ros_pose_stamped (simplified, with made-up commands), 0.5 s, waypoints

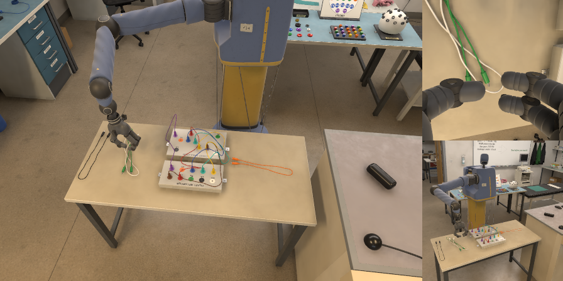R 708 -664 136, 10 15 -98, 22 96 16, 16, tips 0 -20 159, 15 19 160, -15 18 160. Base. Camera 1591 -227 1249, -64 -1 -77, -1 100 0
pose: {position: {x: 0.7075, y: -0.6644, z: 0.1359}, orientation: {x: 0.112, y: 0.990, z: 0.078, w: 0.043}}
gripper: {position: 0.0162}
thumb: {thumb_x: 0.0000, thumb_y: -0.0202, thumb_z: 0.1589}
index: {index_x: 0.0152, index_y: 0.0188, index_z: 0.1600}
middle: {middle_x: -0.0152, middle_y: 0.0182, middle_z: 0.1596}
base: {forward: 0.0000, left: 0.0000, turn_left: 0.000}

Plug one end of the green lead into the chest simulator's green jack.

pose: {position: {x: 0.7467, y: -0.7089, z: 0.0470}, orientation: {x: 0.043, y: 0.997, z: -0.002, w: 0.059}}
gripper: {position: 0.0160}
index: {index_x: 0.0152, index_y: 0.0188, index_z: 0.1601}
middle: {middle_x: -0.0152, middle_y: 0.0182, middle_z: 0.1597}
base: {forward: 0.0000, left: 0.0001, turn_left: 0.000}
